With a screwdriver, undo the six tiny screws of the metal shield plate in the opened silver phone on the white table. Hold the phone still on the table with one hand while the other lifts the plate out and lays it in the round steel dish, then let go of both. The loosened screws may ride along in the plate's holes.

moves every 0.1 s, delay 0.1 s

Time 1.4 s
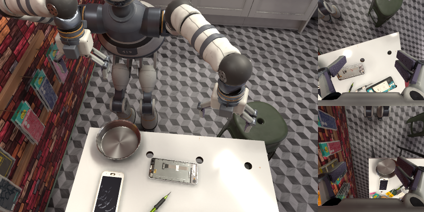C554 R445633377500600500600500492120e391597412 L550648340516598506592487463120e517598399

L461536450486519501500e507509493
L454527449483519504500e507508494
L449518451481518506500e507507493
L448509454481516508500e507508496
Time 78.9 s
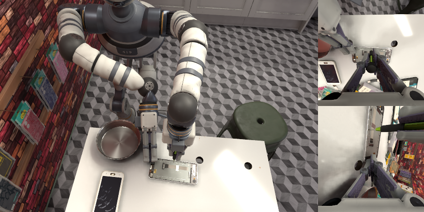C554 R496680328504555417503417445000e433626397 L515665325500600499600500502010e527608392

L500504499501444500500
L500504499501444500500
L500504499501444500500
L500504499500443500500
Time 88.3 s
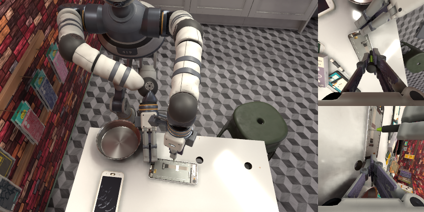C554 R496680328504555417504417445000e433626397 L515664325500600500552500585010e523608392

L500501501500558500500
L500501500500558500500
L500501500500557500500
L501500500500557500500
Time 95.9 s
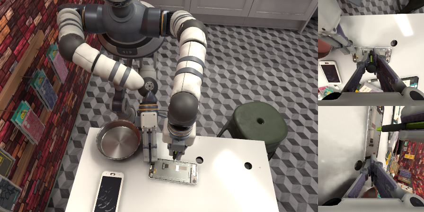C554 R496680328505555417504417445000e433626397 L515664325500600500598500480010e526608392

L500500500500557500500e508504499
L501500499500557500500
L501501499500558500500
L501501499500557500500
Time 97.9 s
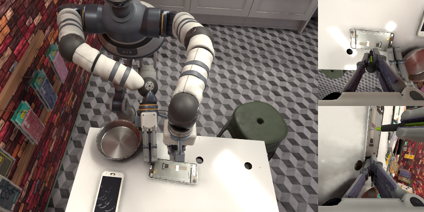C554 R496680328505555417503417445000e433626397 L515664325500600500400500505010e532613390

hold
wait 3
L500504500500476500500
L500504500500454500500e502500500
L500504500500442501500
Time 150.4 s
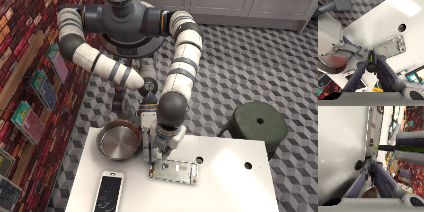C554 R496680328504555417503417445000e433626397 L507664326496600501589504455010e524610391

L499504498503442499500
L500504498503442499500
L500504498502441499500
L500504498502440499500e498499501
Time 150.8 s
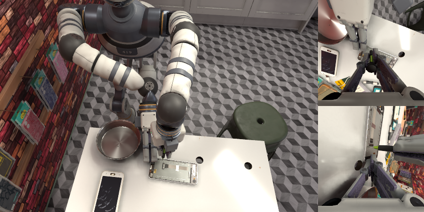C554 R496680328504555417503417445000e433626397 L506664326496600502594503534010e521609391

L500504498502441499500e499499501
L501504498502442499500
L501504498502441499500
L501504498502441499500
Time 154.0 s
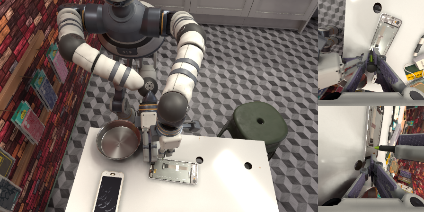C554 R496680328505555417504417445000e433626397 L507664326496600502509502400010e526611391

L501500499497557501500
L501501499498558500500
L500500499498557500500
L500500499497557501500
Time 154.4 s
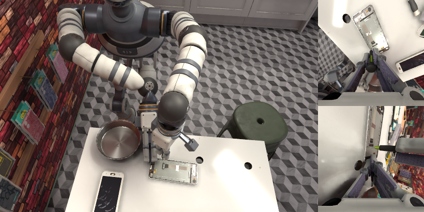C554 R496680328505555417504417445000e433626397 L507664326496600502433498425010e527612390

L500501499497557501500e506504498
L500502499498554501500
L500503499499535500500
L500502499
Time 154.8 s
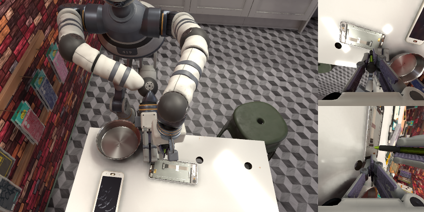C554 R496680328505555417504417445000e433626397 L507664326496600501400496496010e528614389

L500503500500502500500
L500504500
hold
hold
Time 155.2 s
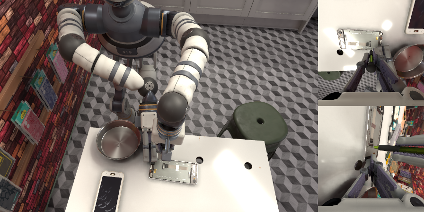C554 R496680328505555417504417445000e433626397 L507664326496600501400496508010e529614389

L500504499
hold
hold
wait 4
L500504500501477500500
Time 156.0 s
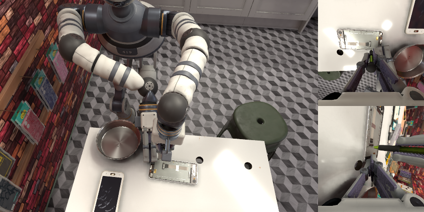C554 R496680328505555417504417445000e433626397 L507664326496600501400496508010e529614389

L500504500502454500500
L500504500503442500500
L499504500503441499500
L499504500503441499500
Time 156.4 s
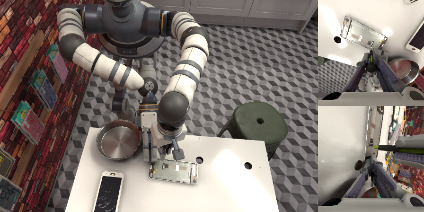C554 R496680328505555417504417445000e433626397 L507664326495600501409496460010e529613390

L499504500503442499500
L499504500503442499500
L499504500503441499500e498500499
L499504499503441499500
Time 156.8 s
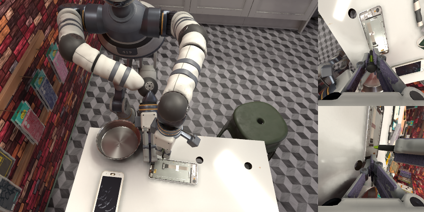C554 R496680328504555417504417445000e433626397 L507664326496600501467500405010e527611391

L499504499503441500500
L499504499502442499500
L498504499502442499500
L499504498503441499500
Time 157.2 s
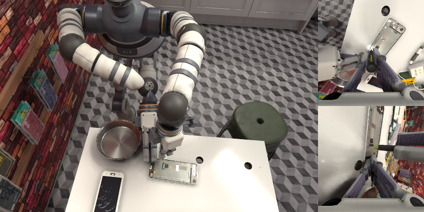C554 R496680328504555417503417445000e433626397 L507664326496600501547503412010e525610391

L499504498503441499500
L499504498502441499500
L499504498502441499500
L500504498502441499500
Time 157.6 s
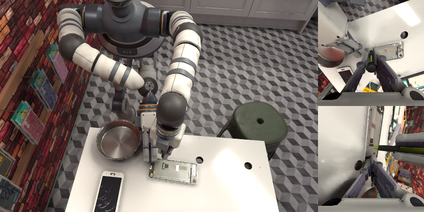C554 R496680328504555417503417445000e433626397 L506664326496600502597504475010e523610391

L500504498502441499500
L500504498502442499500
L500504498502441499500
L501504498503441499500
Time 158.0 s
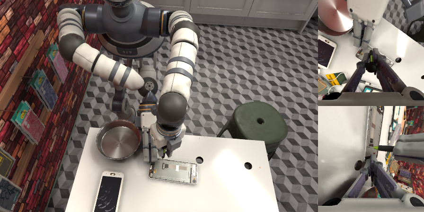C554 R496680328504555417503417445000e433626397 L506664326496600501584503554010e521609391

L501504498503441499500
L501504499503441498500
L501504499502441498500e497498501
L501504499502442498500e497498501
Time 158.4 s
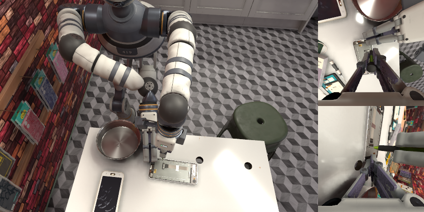C554 R496680328504555417503417445000e433626397 L506664326495600502517499598010e518609391

L501504499503441499500
L501504499503441499500
L501504500503445498500
L500501500502464498500
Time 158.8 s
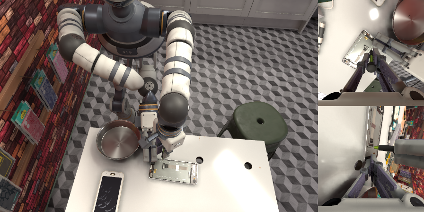C554 R496680328504555417503417445000e433626397 L507664326495600501440496580010e517609392

L500499500501489499500
L500499499499519500500
L500499499498543501500
L500500499498555501500
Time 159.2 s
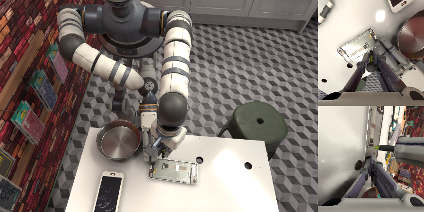C554 R496680328504555417503417445000e433626397 L507664326496600501426496567010e516609392

L500500499498558501500
L499500500498558501500
L499500500498557501500
L500500500497558501500
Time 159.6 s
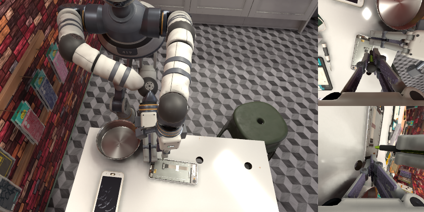C554 R496680328504555417503417445000e433626397 L507664326496600502496498600010e518609392

L500501500497558501500
L500501500498557501500
L499500500498558501500
L499500500498559501500
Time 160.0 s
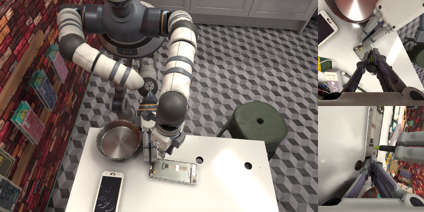C554 R496680328505555417504417445000e433626397 L506664326496600501570502571010e520609392

L500501500498558501500
L500501500498557501500
L500501500498557501500e509502500
R500503500 L500500500497558501500
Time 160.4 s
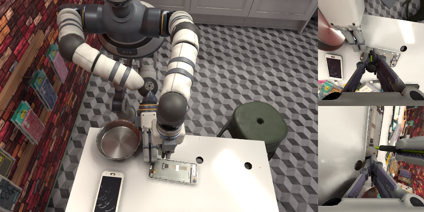C554 R496680328505555417504417445000e433626397 L506664326496600502600504496010e521610391

L501500500497557501500
R500504500 L500500500497558501500
L501500500498558500500
L501501500498558500500
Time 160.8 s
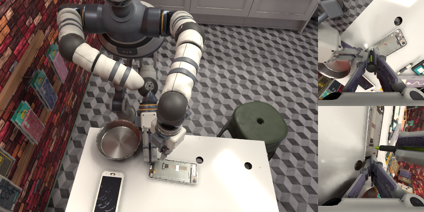C554 R496680328505556417504417445000e433626397 L506664326496600501565504424010e525610391

L500501500498558501500
L500501500498557501500
L501500499498558501500
L501500499498557501500
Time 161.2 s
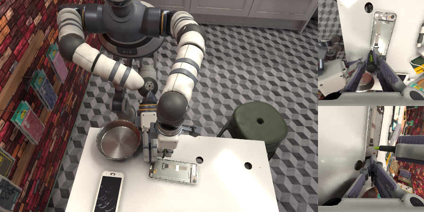C554 R496680328505555417504417445000e433626397 L507664326496600502478501403010e526611390

L500500499497557501500
L500501499497558501500
L500500499497559501500
L501501499498557501500
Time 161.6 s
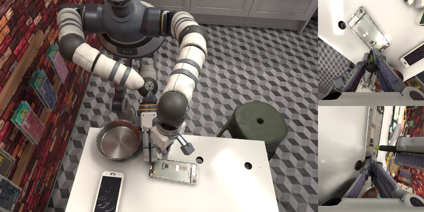C554 R496680328505555417504417445000e433626397 L507664326496600501419497442010e527612390

L500501499498553501500
L500502499499535500500
L500503499
L500503500
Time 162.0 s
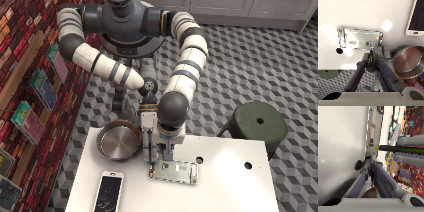C554 R496680328505555417504417445000e433626397 L507664326496600501400496508010e528613390

L500504500
hold
hold
hold
hold
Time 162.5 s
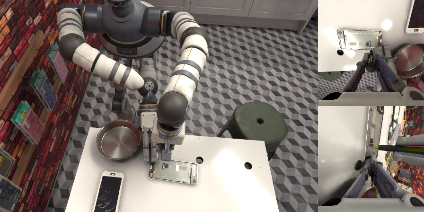C554 R496680328505555417503417445000e433626397 L507664326496600501401496510010e528613390

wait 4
L500504500501477500500e503502499
L500504500502454500500
L500504500503443500500
L499504500503442499500
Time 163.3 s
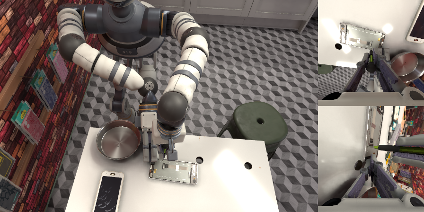C554 R496680328505555417504417445000e433626397 L507664326496600501402496480010e529613390

L499504500503441499500
L499504500503441499500
L499504499503442499500
L499504499503441499500
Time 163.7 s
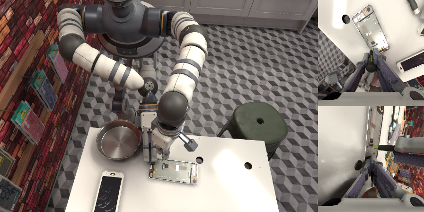C554 R496680328504555417504417445000e433626397 L507664326496600501447499415010e527611390

L499504499502441499500
L499504499502440499500
L499504499503441499500
L499504498503441499500
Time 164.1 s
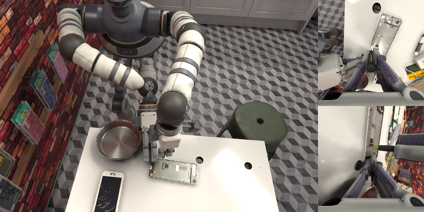C554 R496680328504555417503417445000e433626397 L507664327496600501527502404010e525610391

L499504498502442499500
L499504498502441499500e499499500
L500504498502441499500
L500504498502440499500
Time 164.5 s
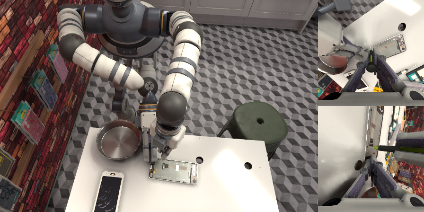C554 R496680328504555417503417445000e433626397 L506664326496600501588504453010e523610391

L500504498502440499500
L500504498503441499500
L501504498503441499500
L501504499502442499500
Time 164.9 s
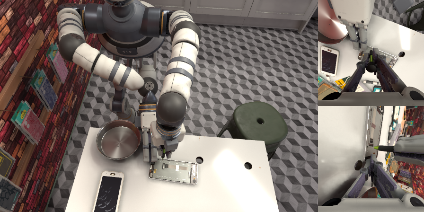C554 R496680328504555417503417445000e433626397 L506664326496600502594504534010e521609391

L501504499502441499500
L501504499503441499500
L500504499503441498500
L500504499503440498500
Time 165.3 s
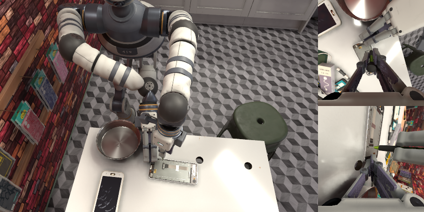C554 R496680328504555417503417445000e433626397 L507664326495600501540501592010e519608392

L501504499503441499500
L501504499503442499500
L501504500503442499500
L500504500502444499500
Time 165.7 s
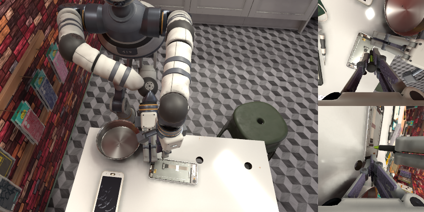C554 R496680328504555417503417445000e433626397 L507664326495600502460497591010e517609392

L500504500502463499500
hold
hold
L500504500500499500500
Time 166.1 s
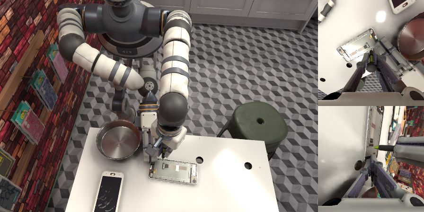C554 R496680328504555417503417445000e433626397 L507664326496600501419496559010e515608392

hold
hold
hold
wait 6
L500502499
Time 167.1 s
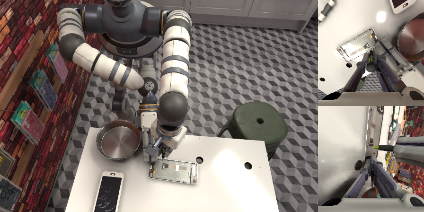C554 R496680328504555417503417445000e433626397 L507664326496600501419496559010e515608392

L500500499
L500498499
L500497500
L500498500
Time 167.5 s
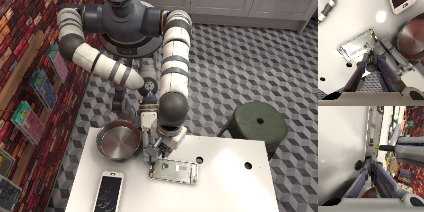C554 R496680328504555417503417445000e433626397 L507663326496600501419496558010e515608392

hold
hold
L500501499499522500500
L500502499498545501500
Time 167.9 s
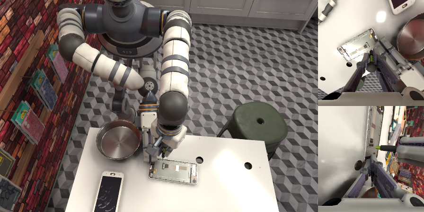C554 R496680328504555417503417445000e433626397 L507663326496600501420496560010e515608392

L500502499498557501500
L500501499498558501500
L499500499498557501500
L499500500498557501500
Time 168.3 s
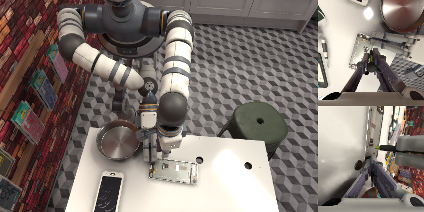C554 R496680328505555417504417445000e433626397 L507664326496600501487498599010e517609392

L499501500498557501500e508502500
L500501500497557501500
L500501500498558501500
L500500500498557501500
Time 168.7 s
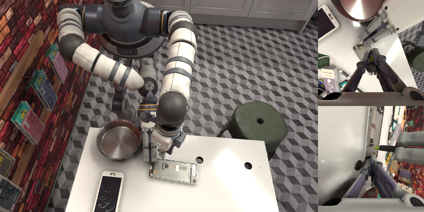C554 R496680328505555417504417445000e433626397 L506664326496600501564502577010e519609391

L499500500498557501500
L500500500497557501500
L500501500498557501500
L500501500498557501500
